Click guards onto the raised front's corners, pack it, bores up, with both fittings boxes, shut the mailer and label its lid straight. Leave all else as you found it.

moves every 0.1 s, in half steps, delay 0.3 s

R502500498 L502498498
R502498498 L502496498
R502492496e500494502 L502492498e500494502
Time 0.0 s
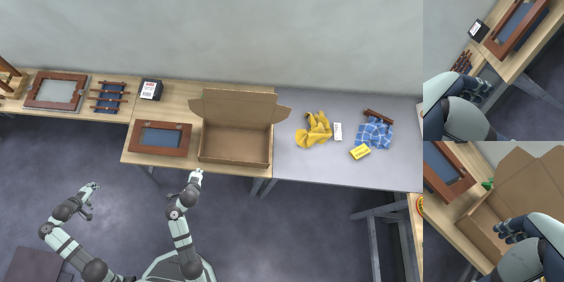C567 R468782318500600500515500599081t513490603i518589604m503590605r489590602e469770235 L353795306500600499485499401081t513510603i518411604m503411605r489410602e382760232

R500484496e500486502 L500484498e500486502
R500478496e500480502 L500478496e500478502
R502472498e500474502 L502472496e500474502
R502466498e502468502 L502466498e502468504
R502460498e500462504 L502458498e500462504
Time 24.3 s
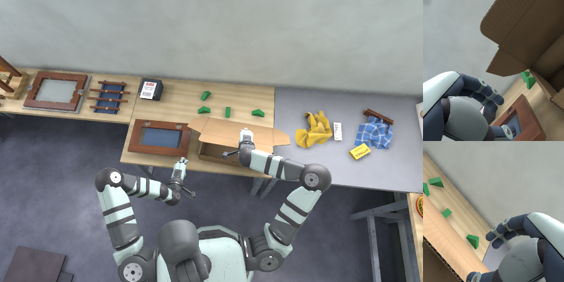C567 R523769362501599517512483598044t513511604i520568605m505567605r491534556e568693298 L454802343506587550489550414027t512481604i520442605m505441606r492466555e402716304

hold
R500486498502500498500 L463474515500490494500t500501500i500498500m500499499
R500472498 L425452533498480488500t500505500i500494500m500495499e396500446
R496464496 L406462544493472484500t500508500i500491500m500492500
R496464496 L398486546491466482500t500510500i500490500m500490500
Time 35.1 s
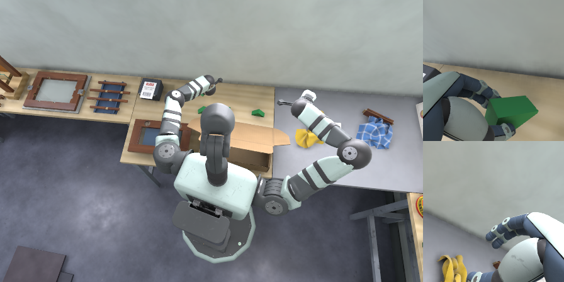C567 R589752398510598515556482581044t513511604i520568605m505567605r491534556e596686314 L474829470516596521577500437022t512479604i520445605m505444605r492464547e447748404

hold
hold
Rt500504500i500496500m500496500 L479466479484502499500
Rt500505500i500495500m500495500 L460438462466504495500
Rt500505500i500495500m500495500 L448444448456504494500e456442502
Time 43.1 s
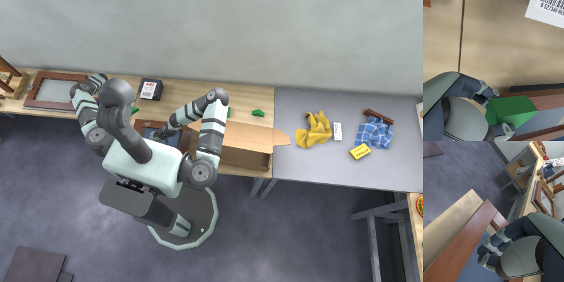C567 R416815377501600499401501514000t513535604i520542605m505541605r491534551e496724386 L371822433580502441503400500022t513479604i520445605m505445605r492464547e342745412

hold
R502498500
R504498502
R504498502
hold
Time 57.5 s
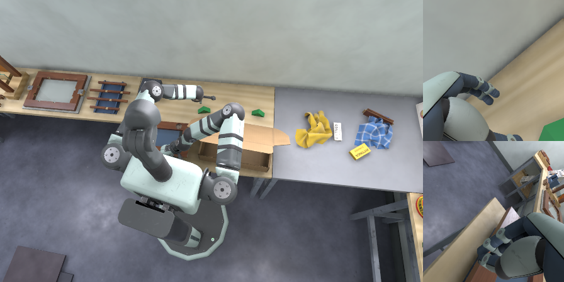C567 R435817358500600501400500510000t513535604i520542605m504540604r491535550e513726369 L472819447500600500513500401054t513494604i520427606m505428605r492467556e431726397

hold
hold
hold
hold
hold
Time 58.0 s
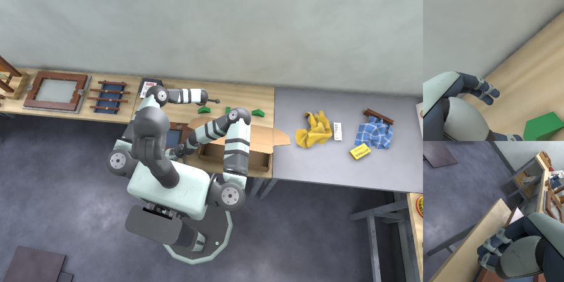C567 R436817356500600500400500509000t513535604i520542605m504540604r491535550e517726367 L474820446500600499514499401054t513494604i520427606m505428605r492467556e434727394

hold
hold
hold
hold
hold
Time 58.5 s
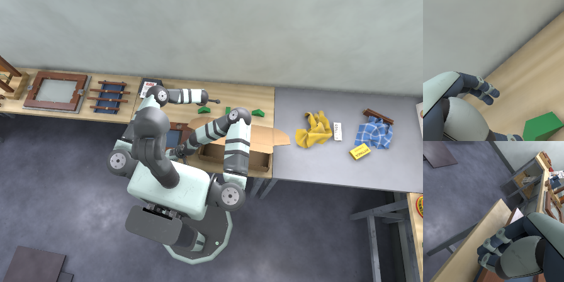C567 R437817355500600500400500509000t513535604i520542605m504540604r491535550e517726366 L474820445500600500514500401054t513494604i520427606m505428605r492467556e434726394

L498496498
hold
hold
hold
L496524496500502500500
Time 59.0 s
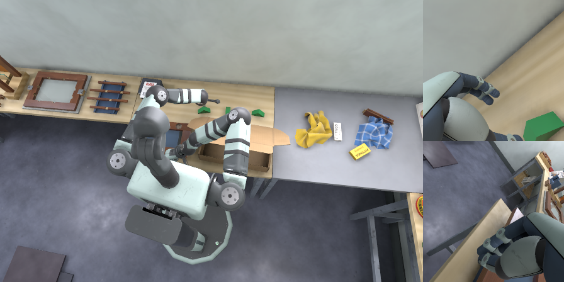C567 R437817355500600500400500509000t513535604i520542605m504540604r491535550e517726366 L474820445500600500514500401054t513494604i520427606m505428605r492467556e434726394

L494548494502506500500
L492558494502508500500
L492554496500508500500
L496548496
L498540496
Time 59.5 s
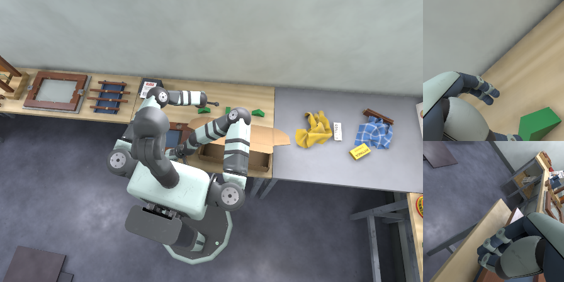C567 R437817355500600500400500509000t513535604i520542605m504540604r491535550e517726366 L473826445500600500511500401054t513494604i520427606m505428605r492467556e434730395

L500534496502502500500
L498532498
L498530500
L500528498
L500516498
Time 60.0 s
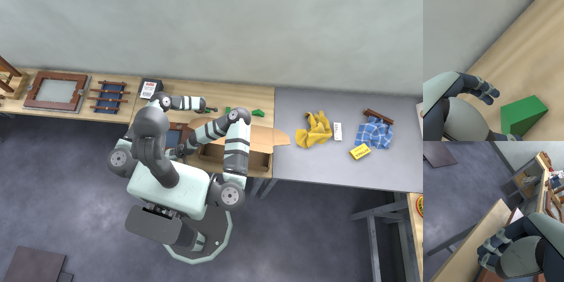C567 R437817356500600500400500509000t513535604i520542605m504540604r491535550e517726366 L472839444500600500507500400054t513494604i520427606m505428605r492467556e435740394

L500504498
hold
hold
hold
hold
hold
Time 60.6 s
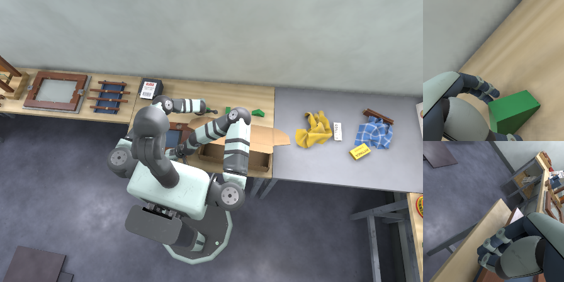C567 R437817356500600500400500509000t513535604i520542605m504540604r491535550e517726366 L472844445500600500507500400054t513494604i520427606m505428605r492467556e436744394

L500496498
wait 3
Lt500495500i500503500m500503500
Lt500494500i500504500m500505500
Lt500494500i500504500m500505500
Lt500495500i500505500m500505500
Lt500496500i500505500m500505500
Lt500496500i500505500m500505500
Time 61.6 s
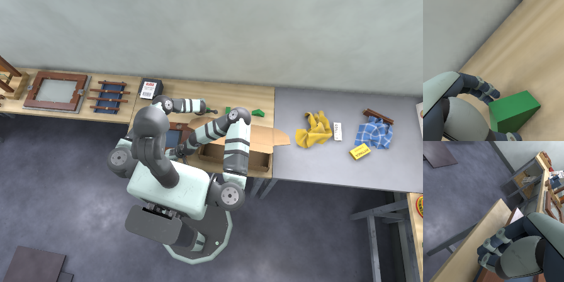C567 R437817356500600500400500509000t513535604i520542605m504540604r491535550e517726366 L472843445500600500507500400048t513490604i520429606m505430605r492467556e436744394

Lt500496500i500505500m500505500
Li500505500m500505500
Lt500497500i500506500m500505500
Lt499496500i500506500m500505500
Li500506500m500505500
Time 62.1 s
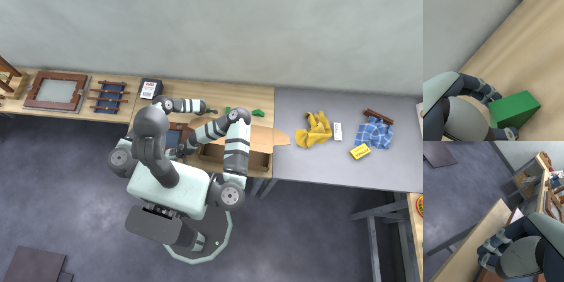C567 R437817356500600500400500509000t513535604i520542605m504540604r491535550e517726366 L472843445500600500507500400034t513484604i520437606m505438605r492467556e436744394

Lt500496500i500506500m500505500
Li500502499m500501499
Lt501487497i499505498m500504498r500500498
Lt502478494i499509497m500508497
Lt502477492i499511496m500510496r500500497
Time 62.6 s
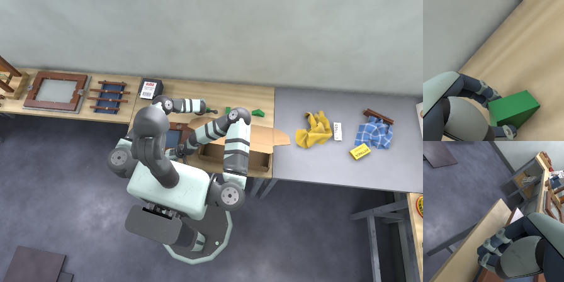C567 R437817356500600500400500509000t513535604i520542605m504540604r491535550e517726366 L472843445500600500507500400025t512482605i520444606m505444606r492467556e436744394

Lt502477493i499512497m499511496
Lm499512496r500500498
Lr500500498
Li498512496r500500498
hold
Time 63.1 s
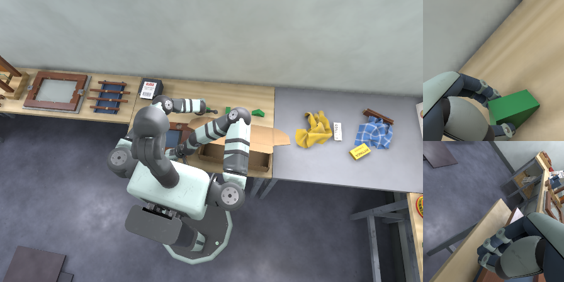C567 R437817356500600500400500509000t513535604i520542605m504540604r491535550e517726366 L472843445500600500507500400022t513479604i520445605m506444605r492467553e436744394

Lt503477492r500500498
hold
hold
Lr500499498
hold
L500490498
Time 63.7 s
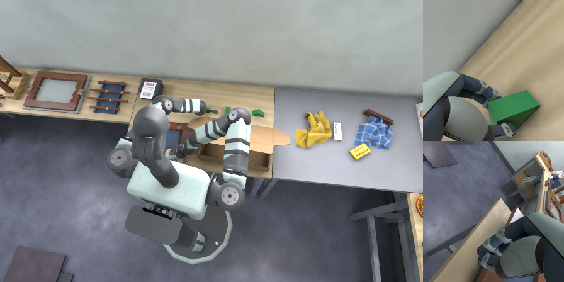C567 R437817356500600500400500509000t513535604i520542605m504540604r491535550e517726366 L472843445500600500507500400022t513480604i520445605m505445605r492467549e436744394

L500478498
L500460498r500499499
L500442498
L498432496
L498426496
L500442496
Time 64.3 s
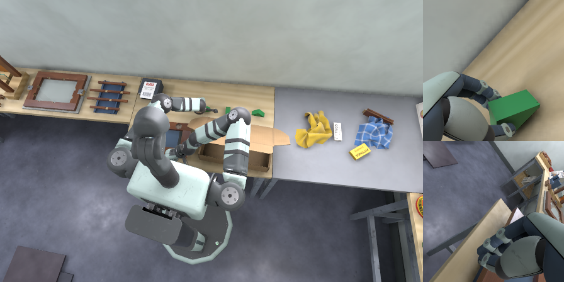C567 R437817356500600500400500509000t513535604i520542605m504540604r491535550e517726366 L472839445500600501507501400022t513479604i520445605m505445605r492465547e435740394

L500470498
hold
hold
hold
hold
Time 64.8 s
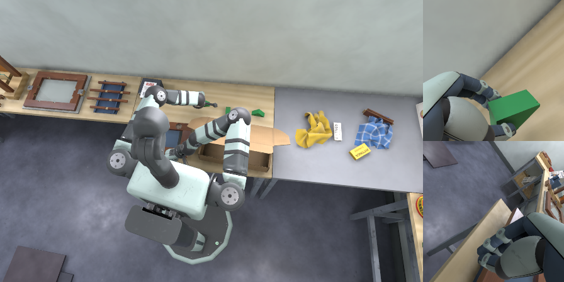C567 R437817355500600500400500509000t513535604i520542605m504540604r491535550e517726366 L472824444500600500507500400022t513479604i520445605m505445605r492465547e432728395

B499504501
B495516503
B491530506
B487541508
B486545509
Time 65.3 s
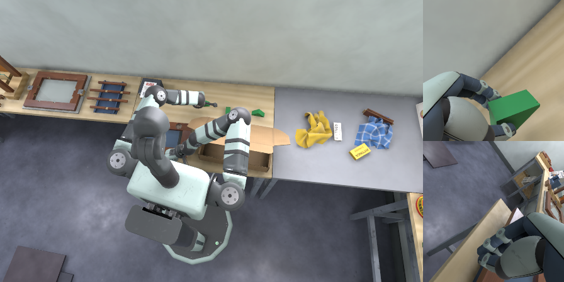C567 R437817356500600500400500509000t513535604i520542605m504540604r491535550e516726367 L472825445500600500508500400022t513479604i520445605m505445605r492465547e432728395

L494498498500500498500 B487541508
B491531506
B496514503
Rt499502499
hold
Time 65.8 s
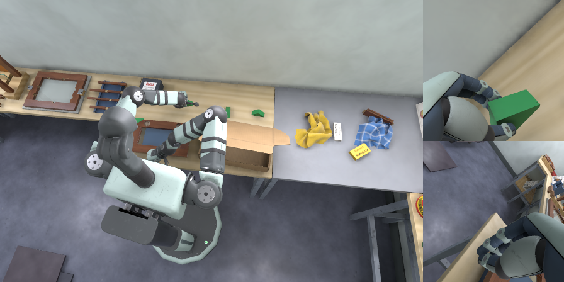C567 R412817355501600500400501506000t513535604i520542605m504540604r491535550e493726369 L445824445501600500510500401022t513479604i520445605m505445605r492465547e408728395

hold
hold
hold
hold
hold
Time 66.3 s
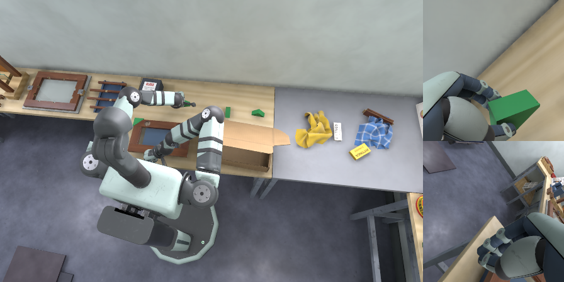C567 R411817355500600500400500506000t512535603i520542605m504540604r491535550e489726369 L444825445500600500511500401022t513479604i520445605m505445605r492465547e404728395

hold
hold
R502484512502504500500 L477478483482492489500
R503468526502508500500 L455458470465484475500
R501462532502510500500 L447454464459480470500
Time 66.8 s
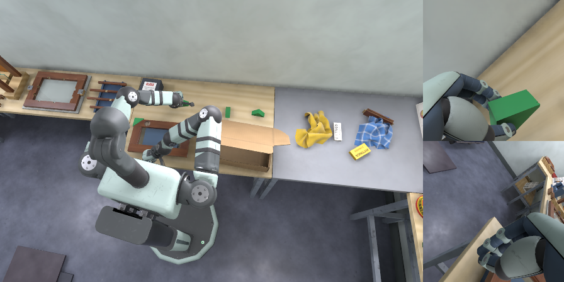C567 R410817355500600500400500506000t512535603i520542605m504540604r491535550e489726369 L442825445500600500511500401022t513479604i520445605m505445605r492465547e404728395

R503466532502510500500 L448468460457478470500
R505472536502510500500 L450476460457476470500
R510478542502512500500 L450480460459476470500
R510482546502514500500 L450484460461474470500
R508484546502514500500 L448488458463472471500
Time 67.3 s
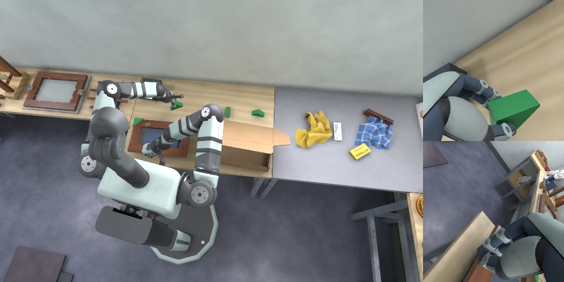C567 R410810362500600502401500513000t512535603i520542605m504540604r491535550e491719367 L433817438522594474522470407022t513479604i520445605m505445605r492465547e383719398

R508488544502514500500 L446492456463470471500
R508492546500514500500 L446494454463468471500
R510496546500514500500e510506500 L446496454465466473500
R510496548502516502500t500501499e510512502 L446498452467464473500
R510498548502516502500 L446500450469462473500
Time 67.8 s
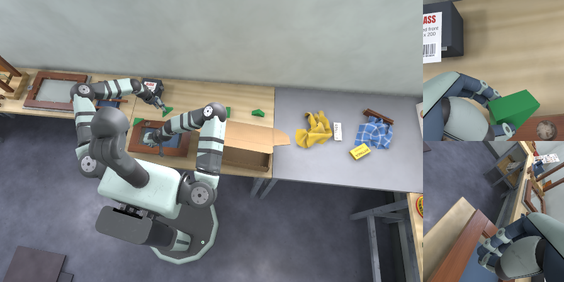C567 R412806374501600503403500525000t512535603i520542605m504540604r491535550e494716366 L420813426555570454529433432022t513479604i520445605m505445605r492465547e356721395

R510500548500516500500 L444500448471460475500
R510500548500516500500 L442502444473460475500
R508500546500516500500t500502500 L442502444475458477500
R508504546500516500500 L442502442477456477500
R510506548500516500500 L442502440479454479500
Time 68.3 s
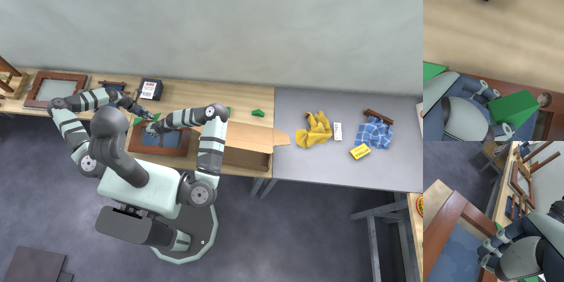C567 R415805389500600503408499540000t513535603i520541605m504540604r491535550e495717366 L405811412586536465526409469022t513479604i520445605m505445605r492465547e326731378

R510510546500516500500 L439504436481454479500
R510512544500516500500 L437504434483452481500
R510516544498516502500 L433508431487448482500
R510518542498514502500 L431510427491448484500e476518343
R509524538500514500500 L427518423496448488500e496510340
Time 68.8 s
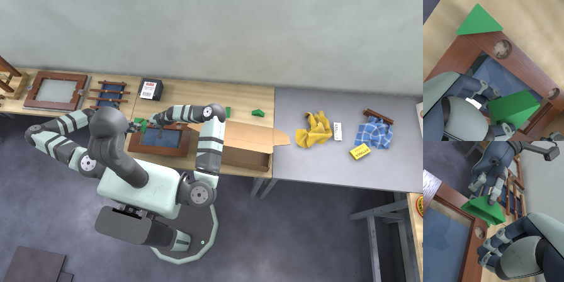C567 R416807401501600502415500552000t513535603i520542605m504540604r491535550e493719367 L391811399599515496515401494022t513479604i520445605m505445605r492465547e310738354

R507530536500512500500 L425526421500448490500e514506341
R507536532498512500500 L427542423504452492500
R507534530498510500500 L433554429506460498500
R505520520500506500500 L460538456506476500500
L487514484
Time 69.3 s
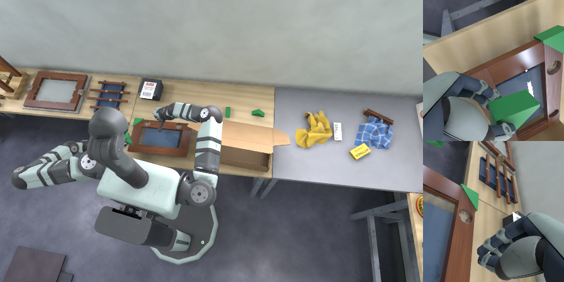C567 R418813413500600500422500563000t513535603i520542605m504540604r491535550e490726369 L371815381590503543501400505022t513479604i520445605m505445605r492465547e306743311

L500502498
hold
hold
hold
R500496496
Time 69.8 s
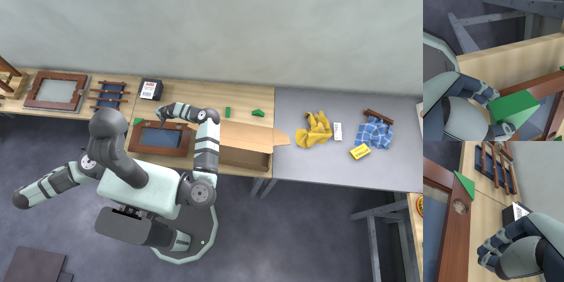C567 R418818417500600499426501567000t513535603i520542605m504540604r491535550e487730370 L362823372580500560499400501022t513479604i520445605m505445605r492465547e311745297

hold
hold
hold
R500516496e502520500 L502514496
R500532494 L502530494
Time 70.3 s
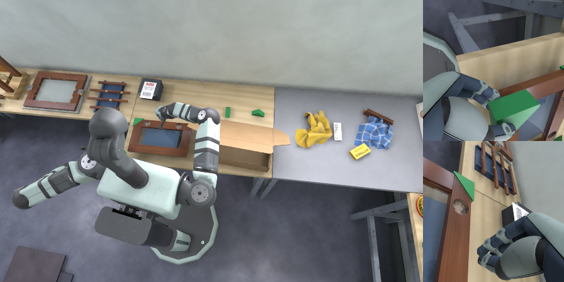C567 R418817417500600500426501567000t513535603i520542605m504540604r491535550e487730370 L362823372580500560499400502022t513479604i520445605m505445605r492465547e311745297

R500538494 L502536492
R498538496 L502538492
R498538496 L504538492
R498536494502498502500 L504534492
R500522496 L502520494
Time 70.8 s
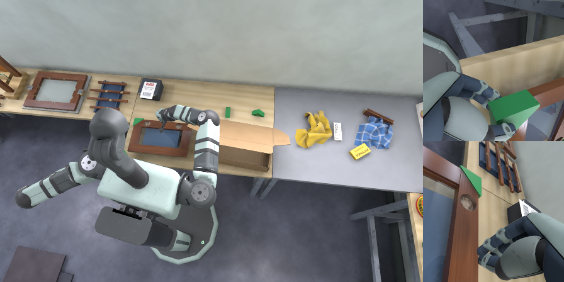C567 R418824416500600499425501567000t513535603i520542605m504540604r491535550e487735370 L362829371580500560499400502022t513479604i520445605m505445605r492465547e311749298

L502506498m499512494r499499500
hold
hold
R502500496
R502504498
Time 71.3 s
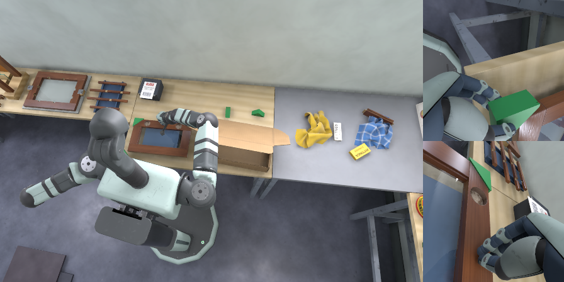C567 R417830416500600500425499566000t513535603i520542605m504540604r491535550e485740370 L363835370580500559499400502022t513480604i520445605m505445605r491464547e311753299

R502510498
R502514498t500505498i499497499m500498499r500500501
R504518498t501513495i498493498m500495498
R504522498t503520492i497491496m500492496r500501499
Rr500500498
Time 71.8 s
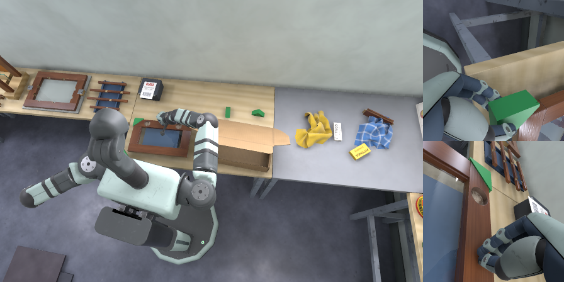C567 R417831416499600501425499566000t512535603i520541605m504540604r491535550e485741370 L363835370580500559499400501022t513480604i520445605m505445605r491464547e311753300

R506524496r500501498
Rr500501498
R508526498t504516492r500501498 Lt502477493m500511496
R508526498498500496500i499491496
hold
R506524496
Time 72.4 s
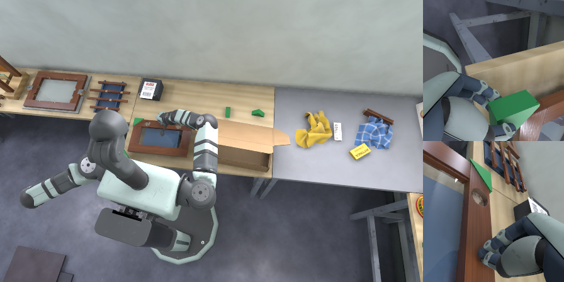C567 R417831416498600501425498566000t511539603i518540605m503539604r491536549e485741370 L362835370580500559499400501022t513480604i520445605m505445605r491464547e311754300

Ri497496498
hold
hold
hold
Ri498495497
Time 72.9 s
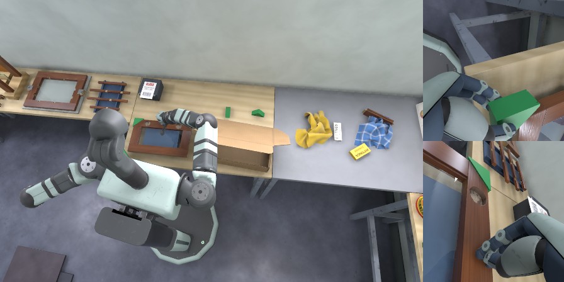C567 R417831417499600501425498566000t512540602i520537603m503538603r491536547e485741370 L362835370580500559499400501022t513480604i520445605m505445605r491464547e311754300

R508524494 L504504500500498502500
L506508502502498504500
R510526492i498495498 L506508502502498504500
L506506504
L510502506
L510500508500500502500
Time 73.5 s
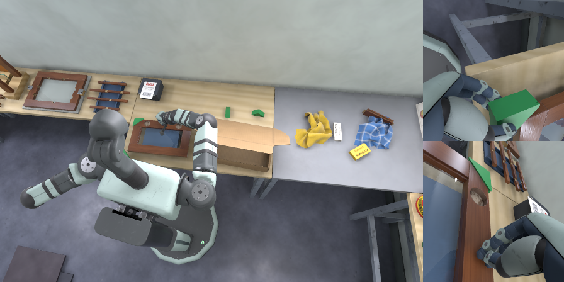C567 R416831417499600501425498566000t512541602i519537603m503537603r491536547e484741370 L363836370580501560500400501022t513480604i520445605m505445605r491464547e312754299

L510500508
L512500508
L512500508
L510498508
L510498508
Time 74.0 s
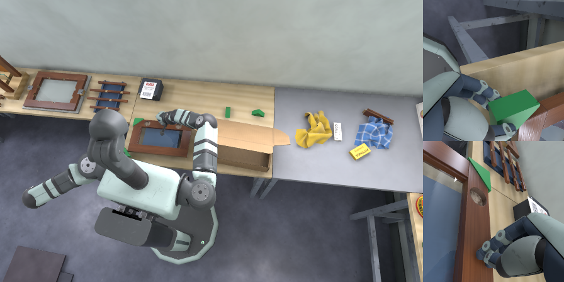C567 R416831417499600501425498566000t512541602i519536603m503537603r491536547e485741370 L365837372579502561502400500022t513480604i520445605m505445605r491464547e312757300

L510500508t501476492
L510500508
L510500506
L510500506
L510498508
